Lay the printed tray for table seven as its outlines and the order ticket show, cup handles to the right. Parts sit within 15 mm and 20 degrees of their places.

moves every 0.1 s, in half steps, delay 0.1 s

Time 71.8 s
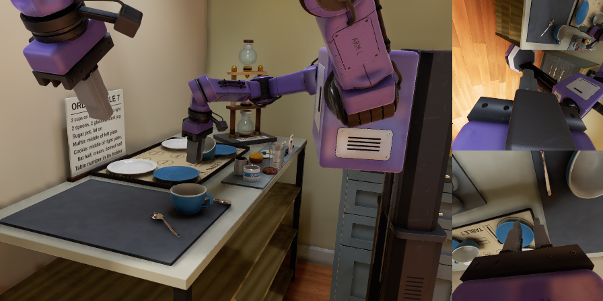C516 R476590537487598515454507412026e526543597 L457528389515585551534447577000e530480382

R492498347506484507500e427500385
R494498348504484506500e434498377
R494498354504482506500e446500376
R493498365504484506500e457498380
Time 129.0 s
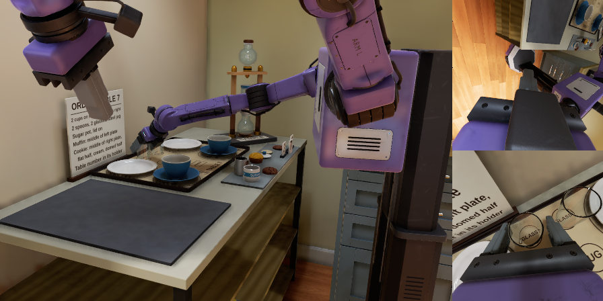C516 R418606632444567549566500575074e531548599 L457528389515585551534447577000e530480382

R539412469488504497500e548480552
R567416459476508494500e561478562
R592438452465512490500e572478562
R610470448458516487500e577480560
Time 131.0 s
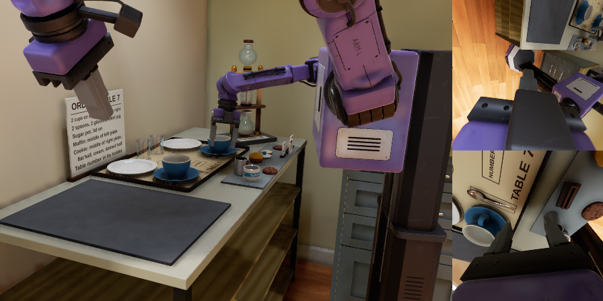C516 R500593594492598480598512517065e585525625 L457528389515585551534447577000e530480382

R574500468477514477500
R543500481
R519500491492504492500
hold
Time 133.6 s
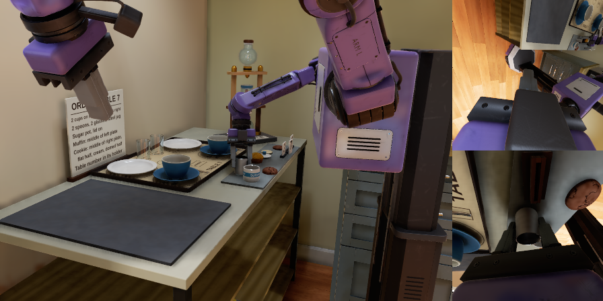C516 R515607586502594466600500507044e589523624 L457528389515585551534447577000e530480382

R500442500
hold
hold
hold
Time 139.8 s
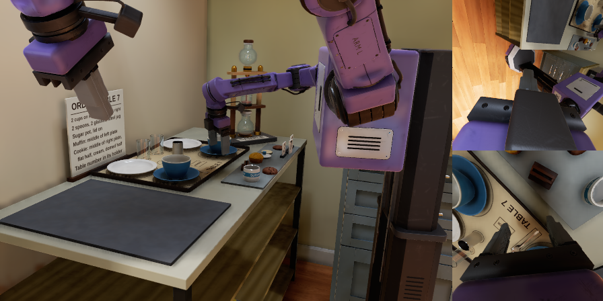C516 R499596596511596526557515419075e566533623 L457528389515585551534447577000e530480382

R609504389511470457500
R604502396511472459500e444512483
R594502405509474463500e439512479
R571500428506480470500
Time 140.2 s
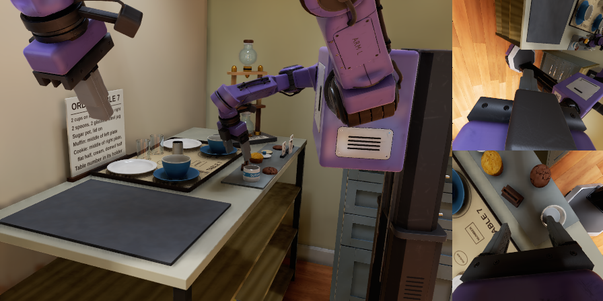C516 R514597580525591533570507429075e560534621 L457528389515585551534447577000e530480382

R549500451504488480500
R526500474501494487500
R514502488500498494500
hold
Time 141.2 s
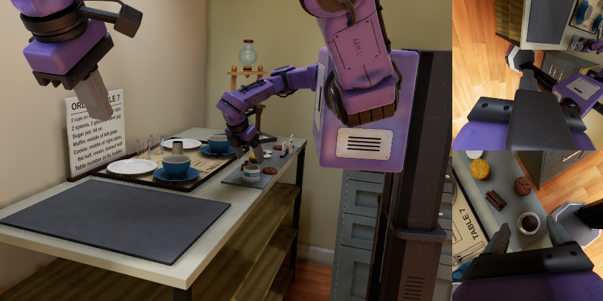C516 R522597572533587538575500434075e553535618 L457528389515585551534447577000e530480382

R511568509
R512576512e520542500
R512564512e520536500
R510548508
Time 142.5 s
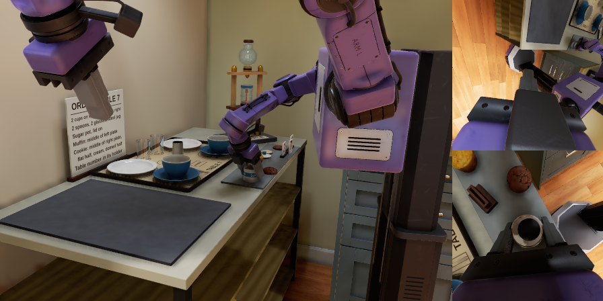C516 R524612575533587538575500434057e556543618 L457528389515585551534447577000e530480382

R500466500
R500442500
R500430500
R501444498
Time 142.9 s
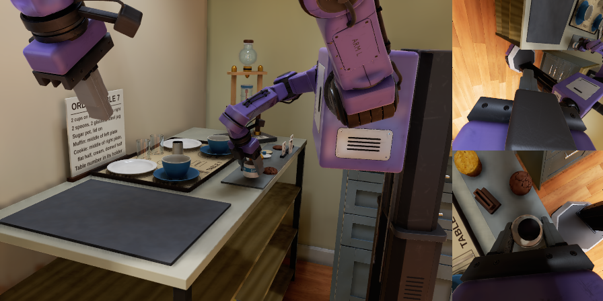C516 R524604575533587538575500434057e556539619 L457528389515585551534447577000e530480382

hold
R500488500
hold
hold
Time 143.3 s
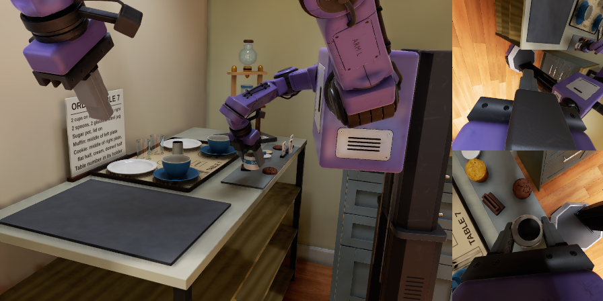C516 R524600575533587538575500434057e556537620 L457528389515585551534447577000e530480382

hold
R494500504500498500500
R483498510500496500500
R457498525500488500500e495510496
R428496542500480500500e491506496
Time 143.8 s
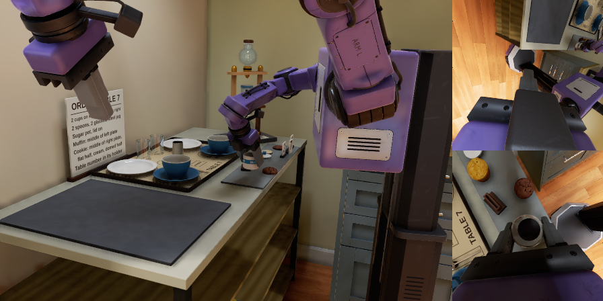C516 R522600576532587538577500436057e556537619 L457528389515585551534447577000e530480382

R399496560500472500500e483504493
R379494571499466502500
R368492577499464502500
R365492580501462503500
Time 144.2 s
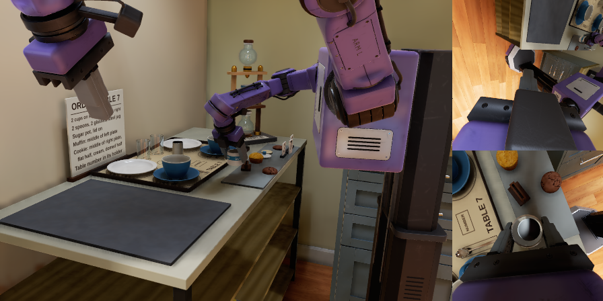C516 R505600586526587542586499449057e552538618 L457528389515585551534447577000e530480382

R365492580501462503500e468528478
R363492579501462503500
R363492579501462503500
R363492579502460501500
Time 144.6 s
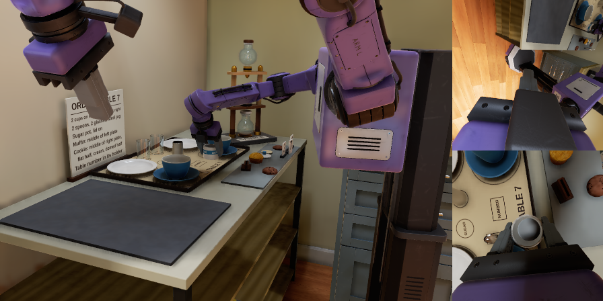C516 R483599599517587547594499467057e547542614 L457528389515585551534447577000e530480382

R363492579501460503500e454526464
R363492579501460503500e448524459
R363494579501462503500e444516453
R366496576501462503500e437506448
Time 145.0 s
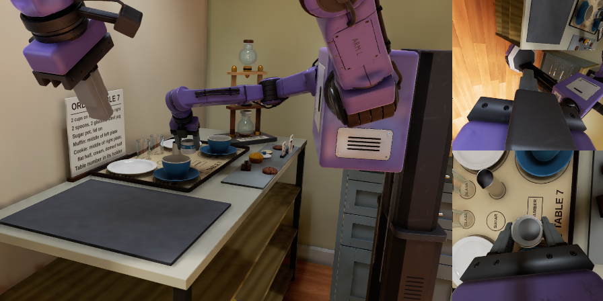C516 R464598610508587549599499485057e541545610 L457528389515585551534447577000e530480382

R384516566501464503500e444504448
R407536552501470503500
R438544535503478503500
R464536520
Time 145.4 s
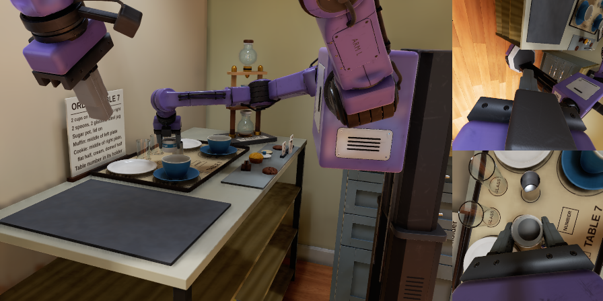C516 R446601621500587549600499503057e531546601 L457528389515585551534447577000e530480382

hold
R495510502
hold
R500500500
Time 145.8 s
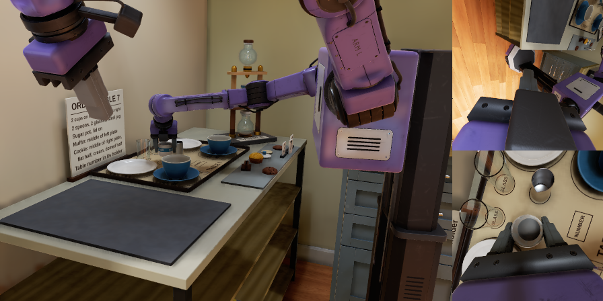C516 R443605622497586550600500507057e528546598 L457528389515585551534447577000e530480382

hold
hold
R500518500
R501538503
R501546503
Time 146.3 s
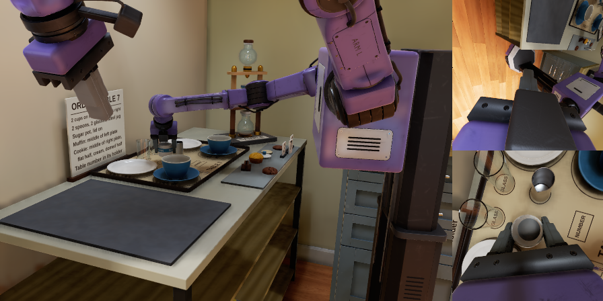C516 R443607622497586550600500506056e528547598 L457528389515585551534447577000e530480382

R500540500500500500513
R500524500
hold
hold
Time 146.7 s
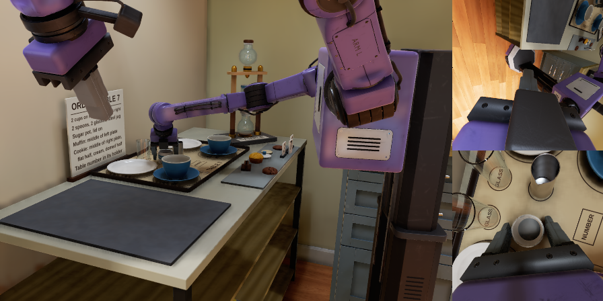C516 R443612623497586550600500506069e527548596 L457528389515585551534447577000e530480382

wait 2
R499488497
R500472494e506498507
R504438484e514490519
R517414481498498499500
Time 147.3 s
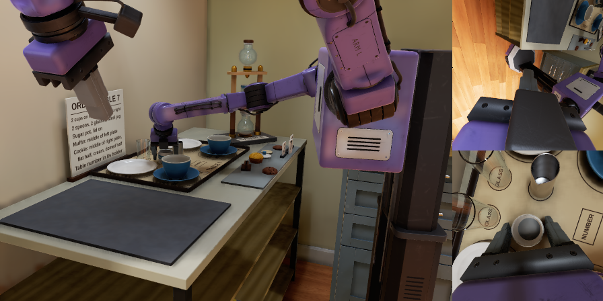C516 R443611622497587550600500507069e528548596 L457528389515585551534447577000e530480382

R554418490496494498500
R595440507494492498500e593484589
R629470523493490497500e625486600
R645488532493490497462e638478594
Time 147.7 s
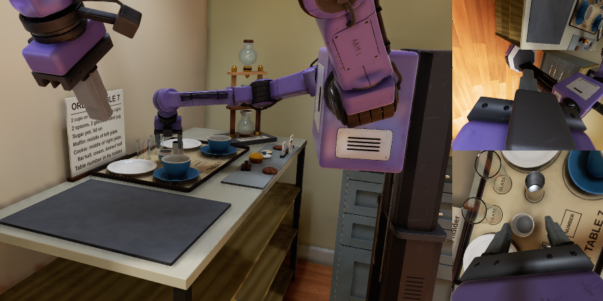C516 R452598621495587548600500510069e540545609 L457528389515584551534447577000e530480382

R650496534491490496500e643464583
R653500533491490496500e646454570
R651500533491490496500
R653502533491490496500
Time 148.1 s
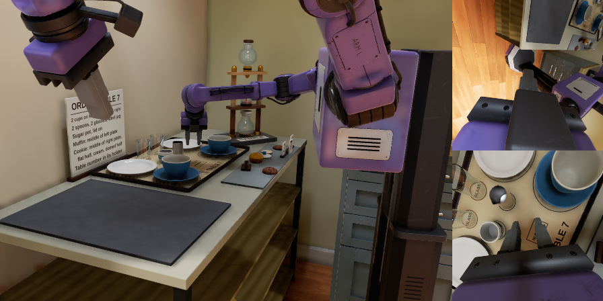C516 R475597626493589544599500516031e564539621 L457528389515584551534447577000e530480382

R651502533491490496500
R652502535491490496500
R650502534493488497500
R650502534493488497500
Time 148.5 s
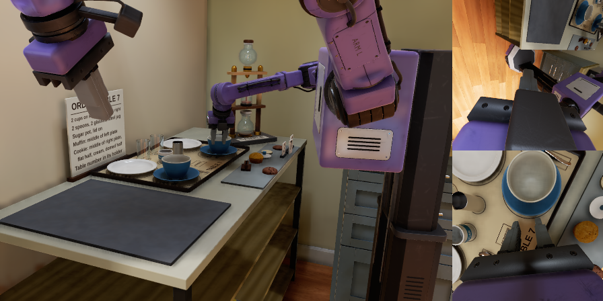C516 R499598631491591540598500521031e586525625 L457528389515585551534447577000e530480382

R651500533493488497500e627394466
R651500533493490497500e621398453
R647500533493490497500e613404443
R635500530492490499500e597420439
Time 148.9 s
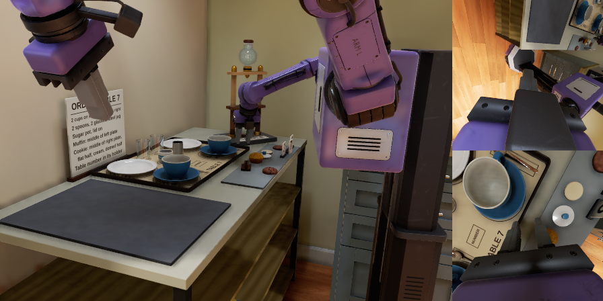C516 R523598636490593536596499528031e606508618 L457528389515585551534447577000e530480382

R605500524
R571500517496494500500
R536500508
R516500504
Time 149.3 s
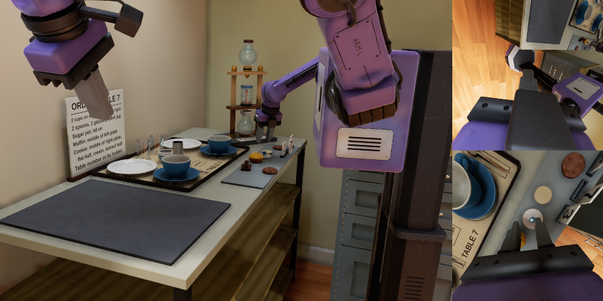C516 R539598640488594533595501532031e616501611 L457528389515585551535447577000e530480382

hold
hold
hold
hold
hold
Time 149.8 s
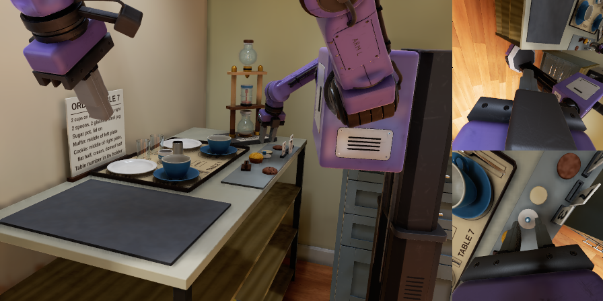C516 R540598640488594532595500533031e616500611 L457528389515585551534447577000e530480382

R498520504
R497538507
R497560512
R496568514
R497558512
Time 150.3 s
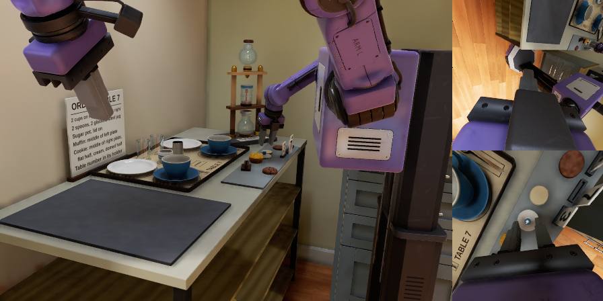C516 R540604641489594532595500532031e613504614 L457528389515585551534447577000e530480382

R498542506
R499522502
hold
hold
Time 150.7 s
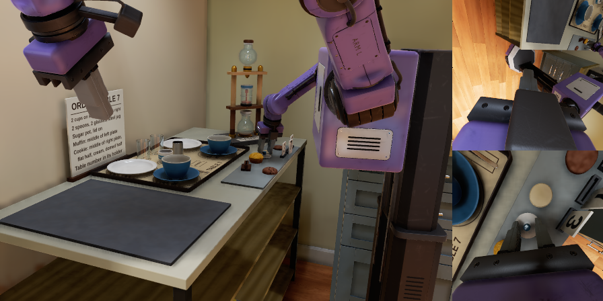C516 R540611643489594532595500532031e611506616 L457528389515585551534447577000e530480382

R500500500500500500469
hold
hold
hold
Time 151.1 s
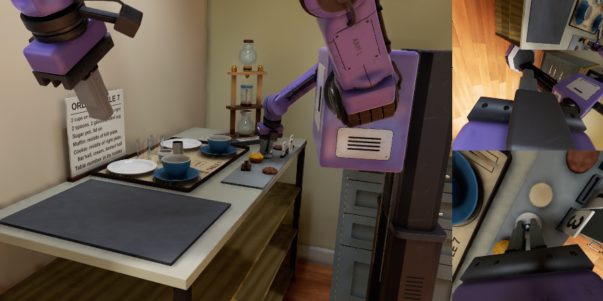C516 R540611643489594532595500532014e611506616 L457528389515585551534447577000e530480382

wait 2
R500492500
R500480500
R500452500
R498422499
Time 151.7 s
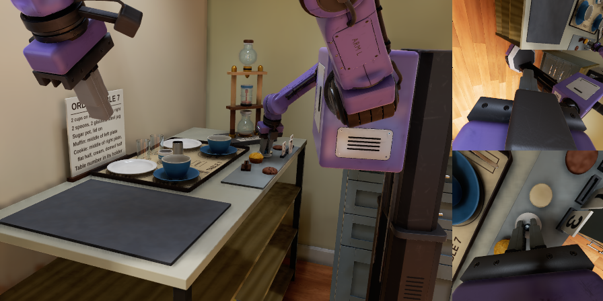C516 R540609643489594532595500532014e611506615 L457528389515585551534447577000e530480382

R486392496
R466380492e517470479
R429400483
R393434475
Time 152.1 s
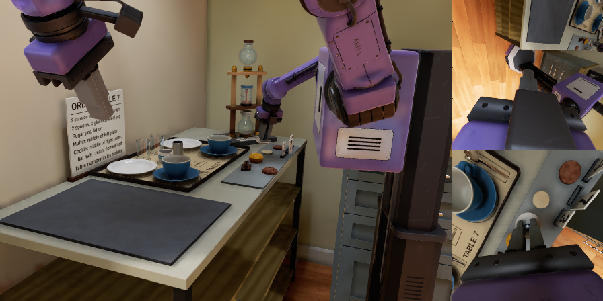C516 R537593642488594533595500532014e616502611 L457528389515585551535447577000e530480382

R365472470
R355496468
R352506466
R352510464
